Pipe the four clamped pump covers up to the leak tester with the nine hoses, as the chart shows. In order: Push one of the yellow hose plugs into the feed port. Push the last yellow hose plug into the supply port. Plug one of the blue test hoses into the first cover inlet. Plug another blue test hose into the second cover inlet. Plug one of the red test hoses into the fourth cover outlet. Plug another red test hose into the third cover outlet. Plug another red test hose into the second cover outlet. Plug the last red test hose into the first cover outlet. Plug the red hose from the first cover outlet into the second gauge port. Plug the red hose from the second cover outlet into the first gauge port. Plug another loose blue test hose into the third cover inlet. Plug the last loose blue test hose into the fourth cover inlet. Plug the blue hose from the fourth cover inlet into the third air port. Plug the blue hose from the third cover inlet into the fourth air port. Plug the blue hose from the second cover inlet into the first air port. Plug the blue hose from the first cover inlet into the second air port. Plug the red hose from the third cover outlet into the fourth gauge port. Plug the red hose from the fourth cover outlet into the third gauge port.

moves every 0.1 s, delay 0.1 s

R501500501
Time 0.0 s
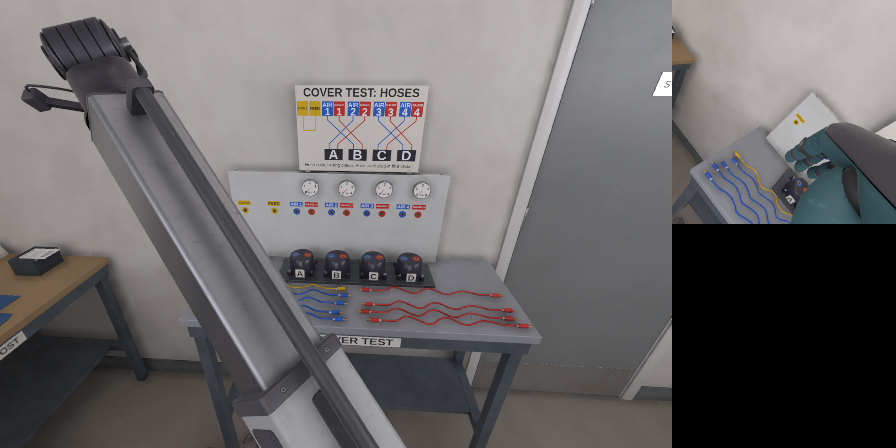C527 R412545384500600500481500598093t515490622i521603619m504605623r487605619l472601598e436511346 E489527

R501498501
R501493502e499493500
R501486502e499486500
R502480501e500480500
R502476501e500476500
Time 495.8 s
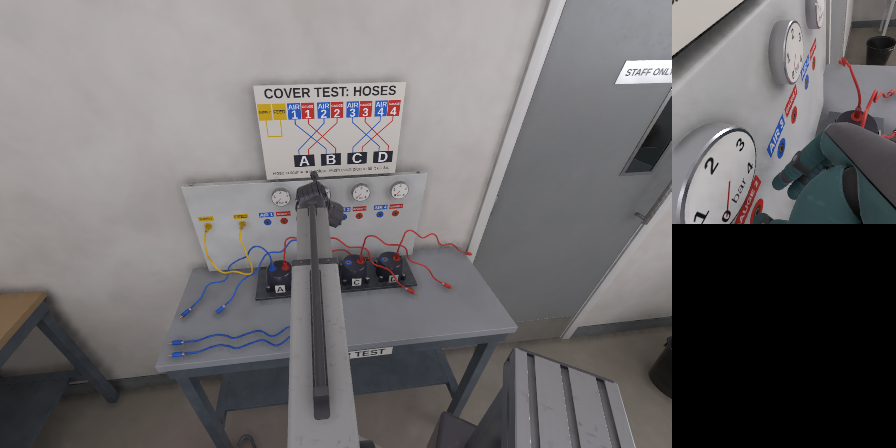C535 R489645475463570562593534517026t522527623i521568623m504568619r488563613l478548596e483606412 E436535

Rm500505504r499507504l499504504
R498501498502502500500m500503502r500507504l499505504
R497505495506504500500r500506503l499504503
R495508492509507499500r500504502l499505503
R495510491512508499500l499505503
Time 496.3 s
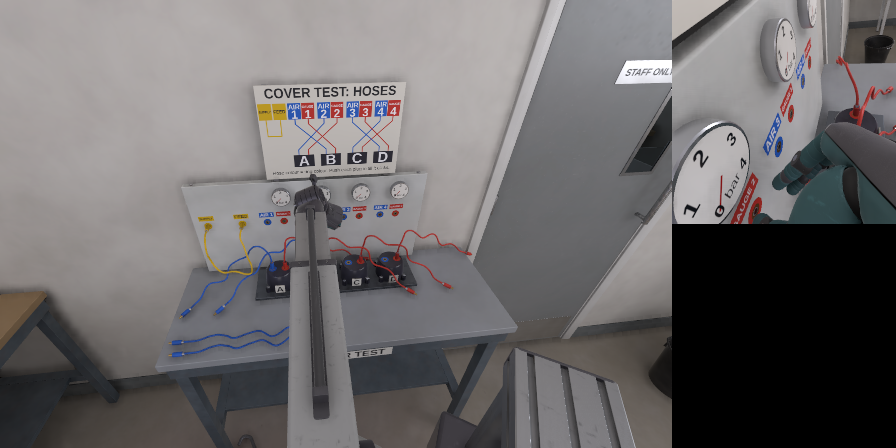C535 R489646474466566567593533515029t522527623i521568623m504574623r488573619l477554602e482608410 E436535

R495511490513508500500l500505503
R495512490513507501500l500505502
R495511491512506501500l499505502
R495510493511504501500l499506502
R496509496509503502500l499505502
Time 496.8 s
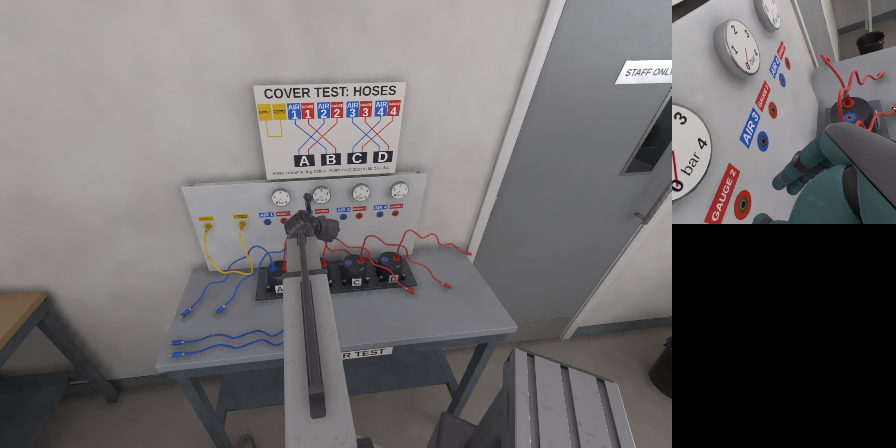C535 R487651470475549584595531510029t522527623i521568623m504574623r487574619l476562606e477620399 E436535

R496510499508502502500l498505501
R496509501507502502500l497506501
R496509501506501502500l496507501
R496507501505501502500
Rl496505500
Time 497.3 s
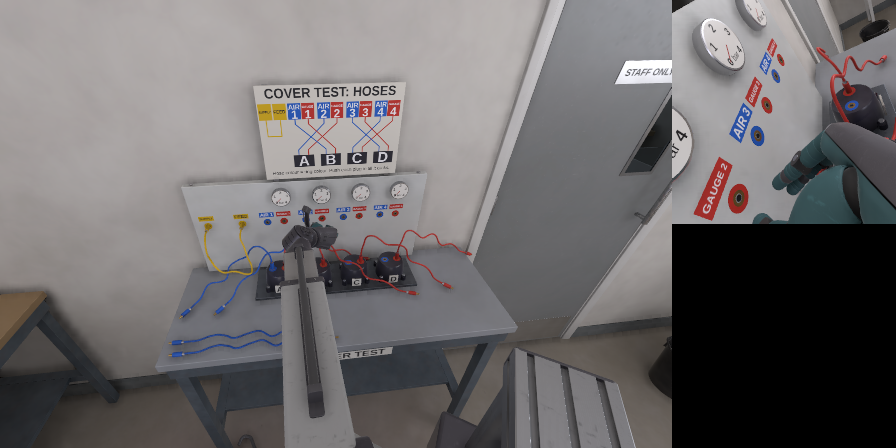C535 R486655469476537590594533511029t522527623i521568623m504574623r487574619l476572608e475629395 E436535

hold
R499500501500500500500
hold
hold
R498500500l498500500
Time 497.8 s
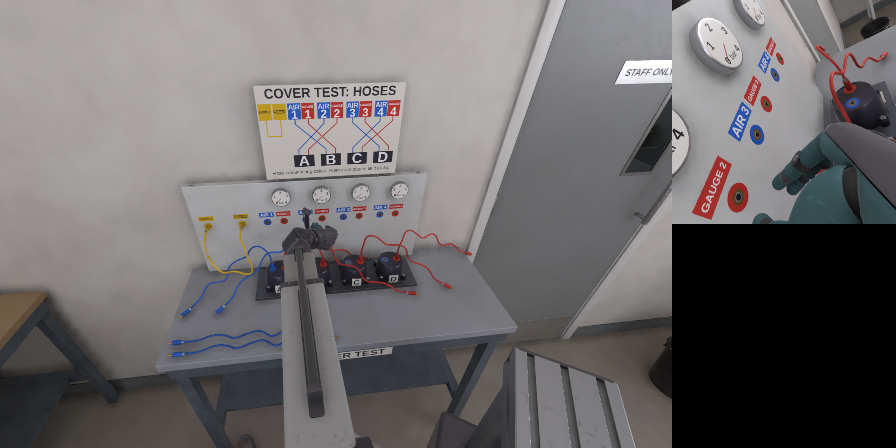C535 R486656470476535591594533512029t522527623i521568623m504574623r487574619l475576607e475630395 E436535

hold
R499497495500500500500t493504499i494497499m501465470r503463474l503474494
R500492486500500499500t495512496i496487497m502463464r504457459l507458474
R502486477500499497500t494501499i495498499l507461463
R505481471501497494500t498503499i499498500
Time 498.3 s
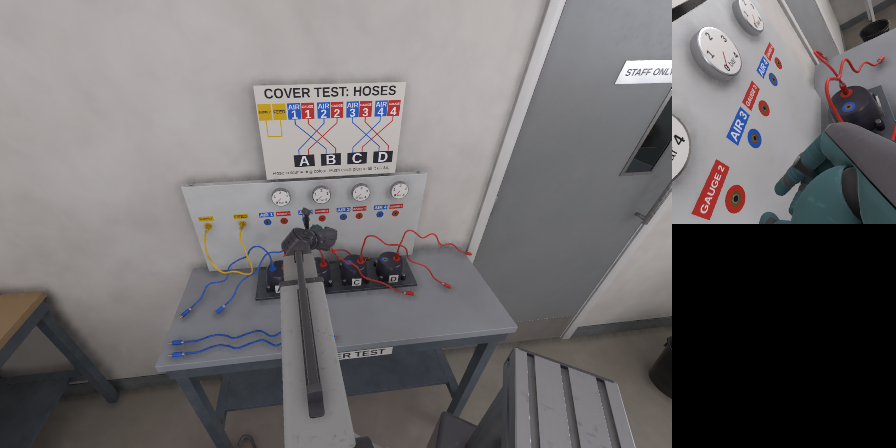C535 R486654467477536590594532512010t517530622i517564623m505545603r489543601l477553603e475629392 E436535

R507482474502494489500t502518492i503482494m500498495
R508487485504491484500t506538478i508461480m500498496r500499496l502499494
R508492497505490481500t500495502i499507501m500499500r500500499l501500499
R507494504504490480500t498490505i498511503m500500501
R507495507504490480500t499487505i498513503
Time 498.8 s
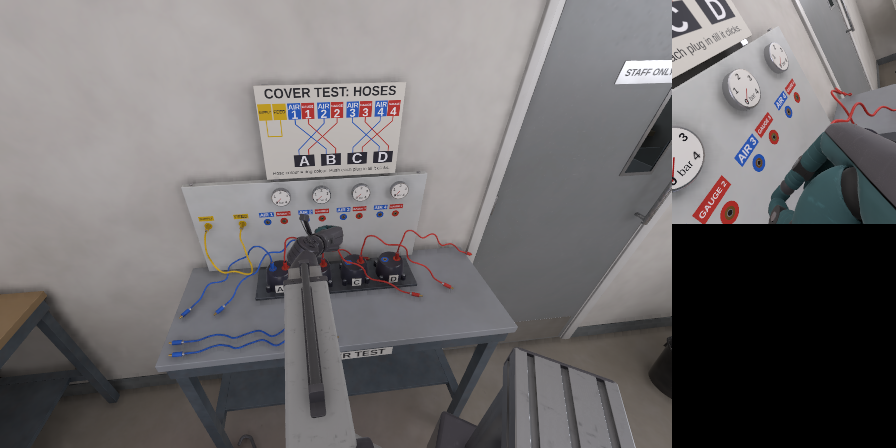C535 R490647457474537589597510524000t516543617i518552620m506536586r492531577l481532570e480627380 E436535

R508496508504489480500t499492502l501500500
R509495508503489480500
R508494508502490480500t500499500
R510494508502490480500
R511494507502489481500
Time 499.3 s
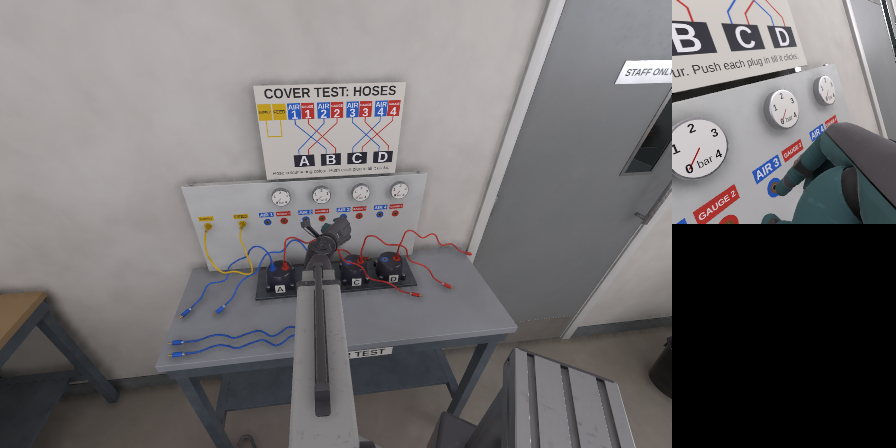C535 R494644461472543586587474542006t515530622i516565623m506536587r492531578l482532570e488631381 E436535

R510495504501491486500
R505498501501495493500
R500499500
hold
hold
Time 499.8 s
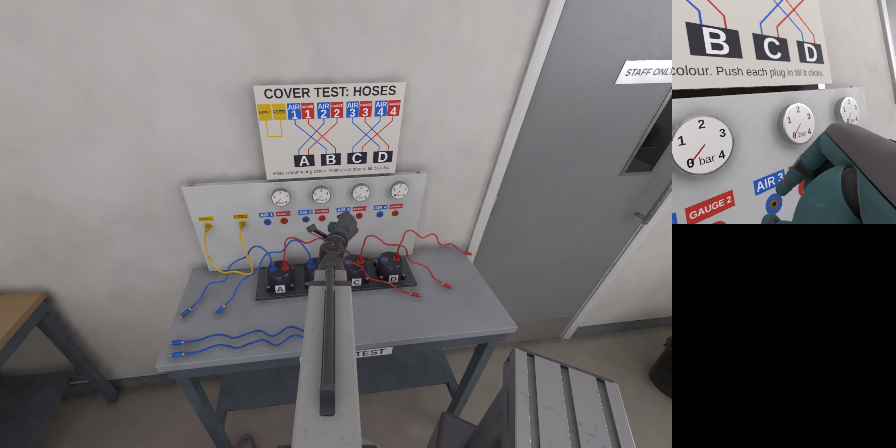C535 R498643463470547583574456551006t515530622i516565623m506536587r492531578l482532570e495631381 E436535

R500500500500499500500
R503502499500496499500
R507506497500490497500
R509510495499485496500
R510511492499485497500
R506508493499490498500
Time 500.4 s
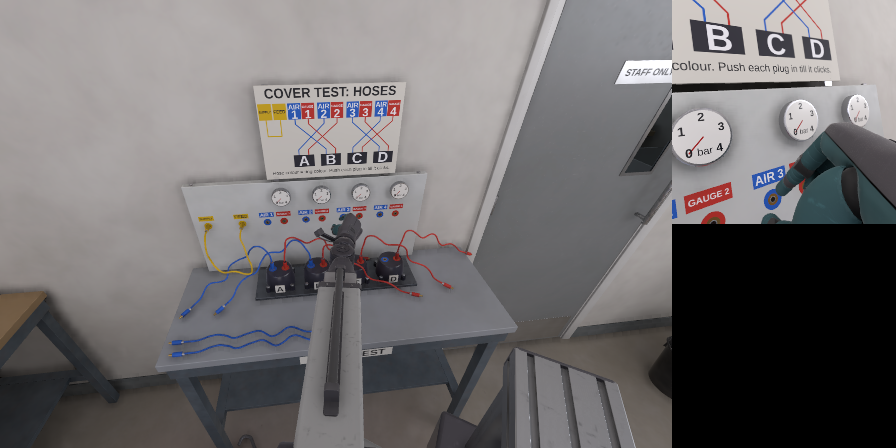C535 R500644462463548580567455558006t515530622i516565623m506536587r492531578l482532570e503633380 E436535

hold
R499501499
hold
hold
R501504498499495496500
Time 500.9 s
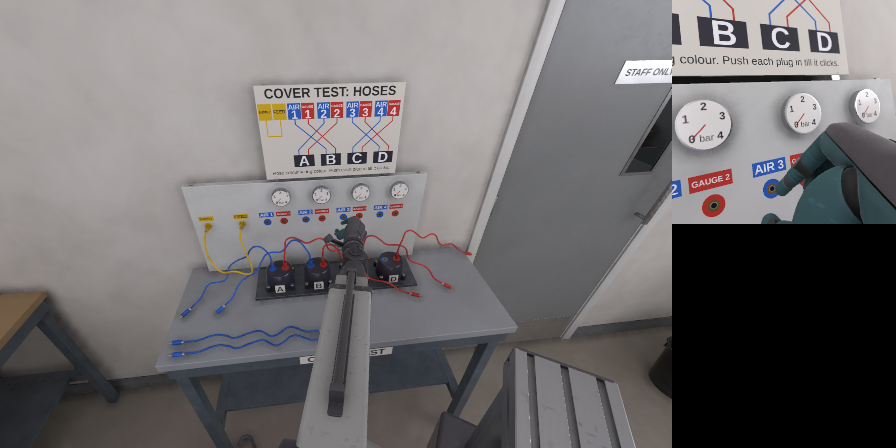C535 R502647460455550574559454566006t515530622i516565623m506536587r492531578l482532570e508634379 E436535

R502507496498490492500
R503508497498489489500
R502507499498490488500
R501506502498491487500
R501505503499491487500
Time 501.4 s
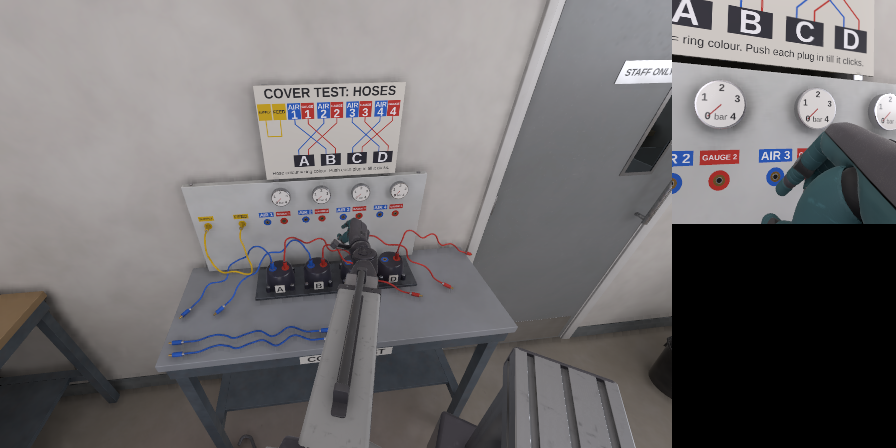C535 R504651458453558566542448575006t515530622i516565623m506536587r492531578l482532570e514635380 E436535

R501504504499491487500
R501504504498491486500
R501505504498491486500
R501505505498491487500
R501505505497491487500
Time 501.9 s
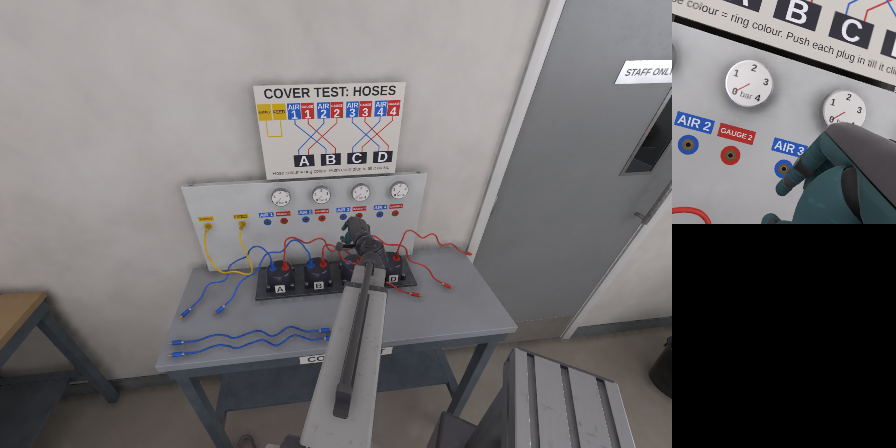C535 R505654460460572556513444582006t515530622i516565623m506536587r492531578l482532570e519633385 E436535

R500504505497492487500
R500504504498492489500
R500503503498493491500
hold
R499500501500499498500
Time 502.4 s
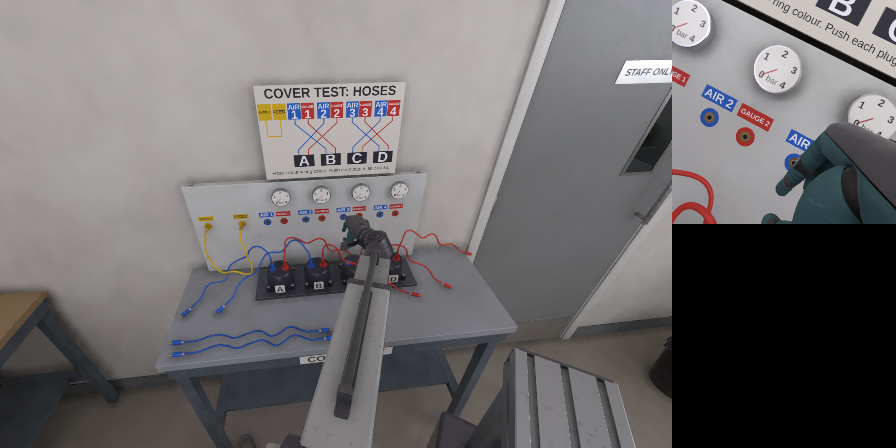C535 R506657462468582548490447584006t515530622i516565623m506536587r492531578l482532570e522630391 E436535

hold
hold
R496499498501497496500
R493498497501494491500
R492497496502492487500
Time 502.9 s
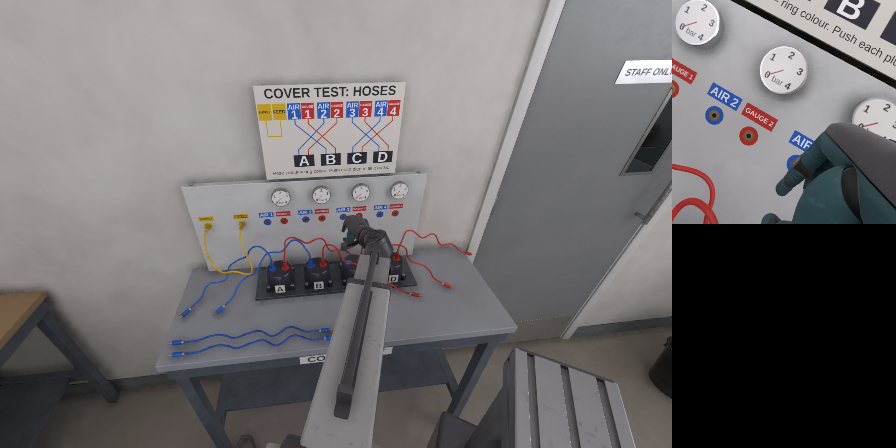C535 R506657462469582548487447584006t515530622i516565623m506536587r492531578l482532570e522629391 E436535

R491496496503490486500
R491496496503489486500
R491496496503489485500
R491497495504490485500
R491497495504490486500
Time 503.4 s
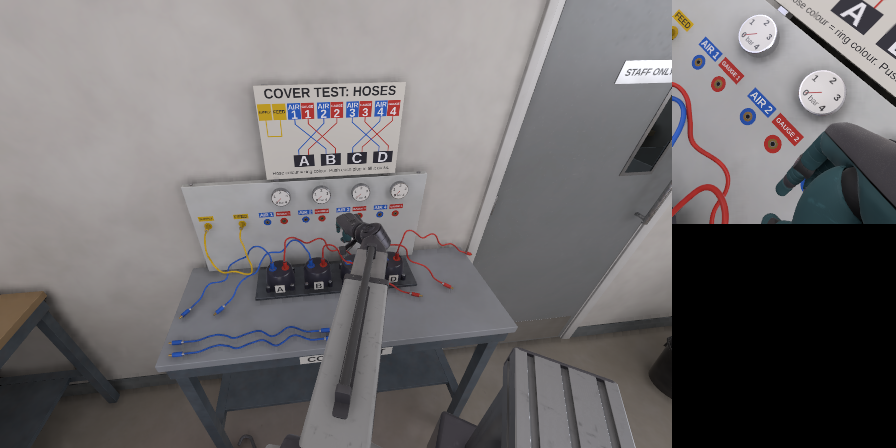C535 R502655460482586548460449576006t515530622i516565623m506536587r492531578l482532570e520625392 E436535

R491497495503489486500
R491497496503489486500
R491497495504489486500
R491497495504488486500
R491498495503488486500
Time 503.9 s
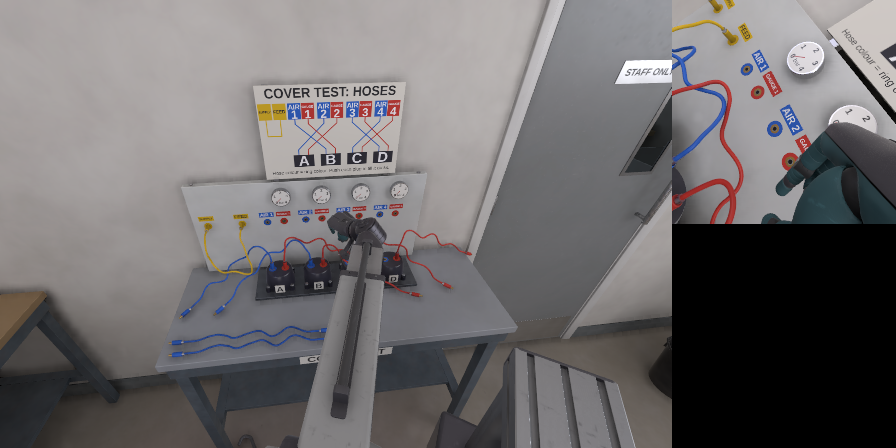C535 R498654457496585552432460561006t515530622i516565623m506536587r492531578l482532570e517621392 E436535

R491499497503489487500
R492500498503490488500
R493501499503490489500
R494502501502490490500
R493504502502491490500
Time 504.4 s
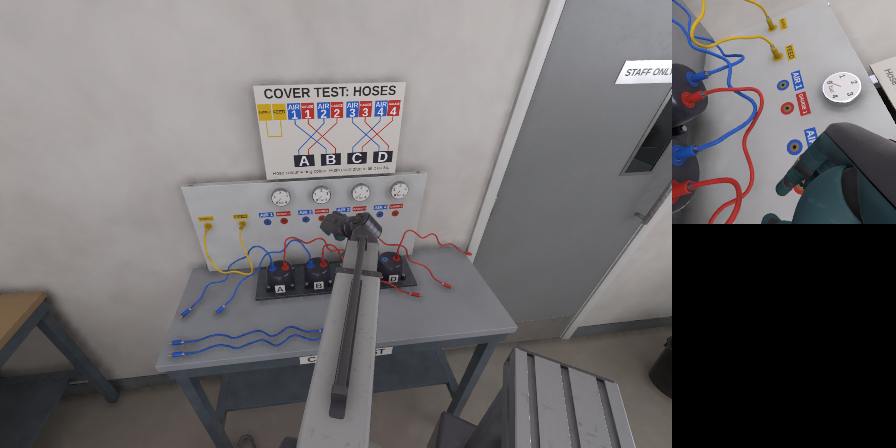C535 R495654456504582557414474544006t515530622i516565623m506536587r492531578l482532570e515619393 E436535

R493504502502491490500
R494504501502490490500
R495504502502490490500
R494504502502491491500
R494504502502491491500
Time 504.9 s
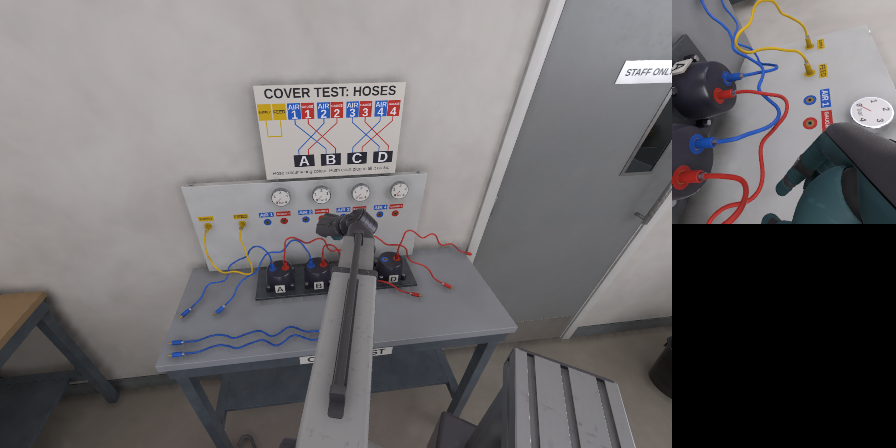C535 R493656457509578561404490527006t515530622i516565623m506536587r492531578l482532570e513618397 E436535

R493504502502490491500
R494504502502490491500
R494504502502490491500
R494504501502490491500
R494504502502489491500
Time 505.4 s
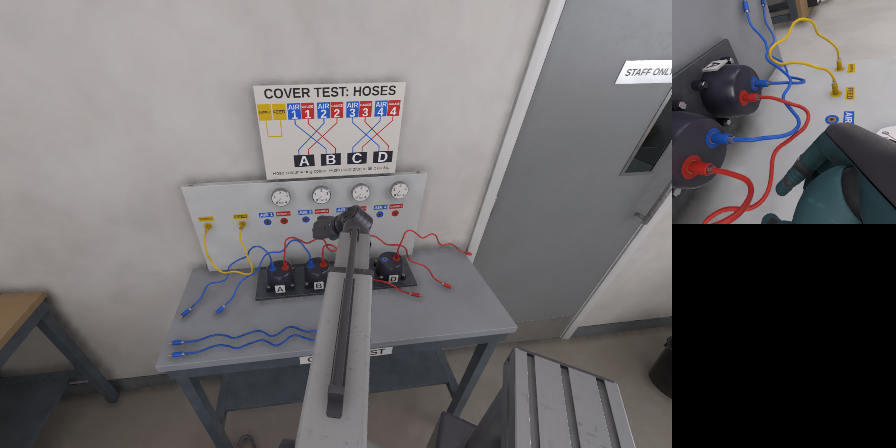C535 R490658459510574566401505509006t515530622i516565623m506536587r492531578l482532570e510618400 E436535

R494504502502489491500
R494504502502490492500
R495504501501491493500
R496503501501492493500
R497501501501495496500
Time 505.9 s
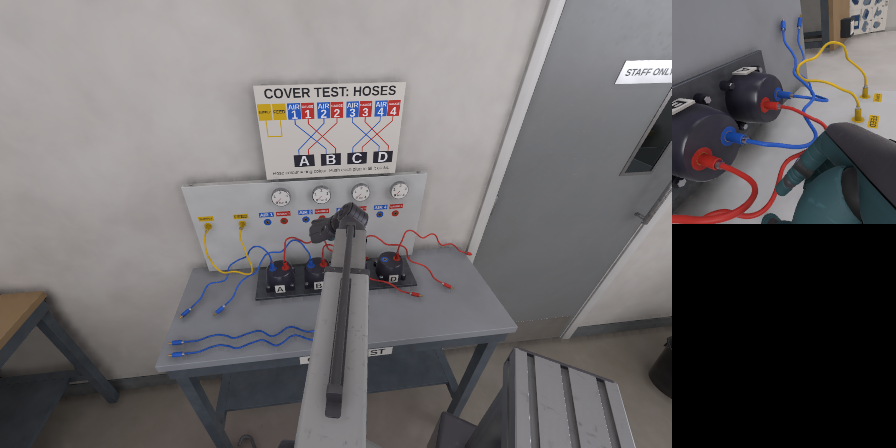C535 R488660459508571570402518492006t515530622i516565623m506536587r492531578l482532570e508618404 E436535

hold
R499500500
hold
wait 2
R499506504
R500512509
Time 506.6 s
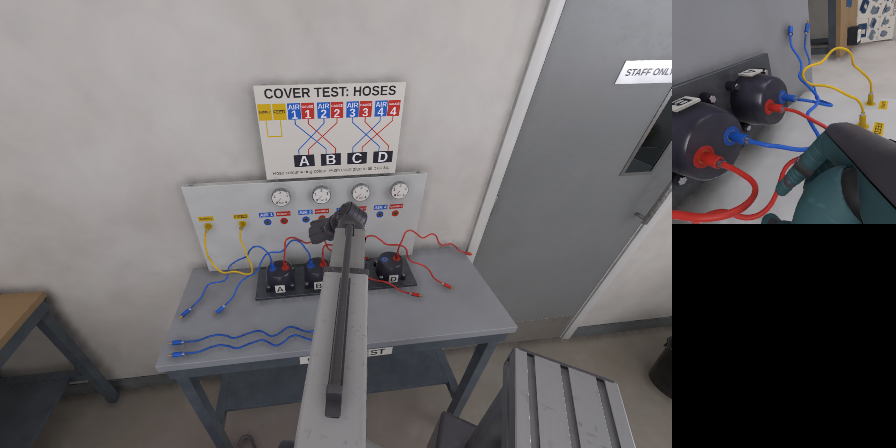C535 R487661460507570571403522488006t515530622i516565623m506536587r492531578l482532570e507617405 E436535

R500515511
R500515511
R499515510
R499513509
R499507505
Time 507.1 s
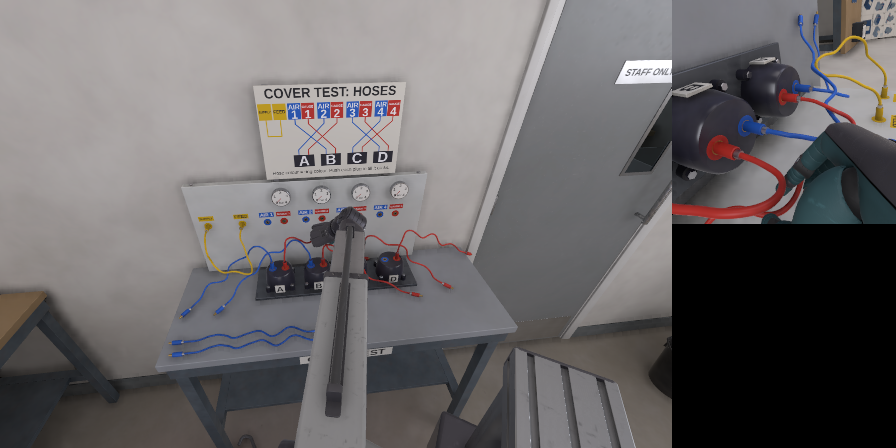C535 R488668465507570571403522488006t515530622i516565623m506536587r492531578l482532570e508624410 E436535

hold
hold
hold
R498504506
R496508512
R496511516
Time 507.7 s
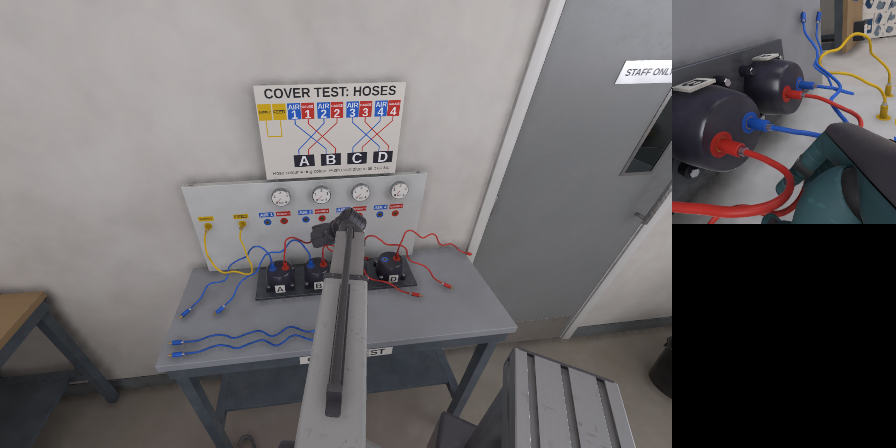C535 R488671467507570571403522488006t515530622i516565623m506536587r492531578l482532570e508626413 E436535

R496510515
R497509513
R498508510
R499508508
R499508507
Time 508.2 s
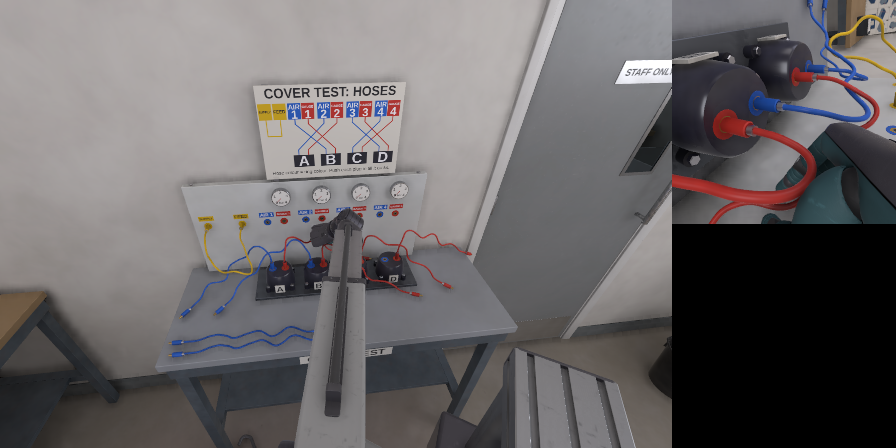C535 R487676474507570571403522488006t515530622i516565623m506536587r492531578l482532570e507630420 E436535

R499505505
Rt500501501
hold
hold
Rt501508500i504498500
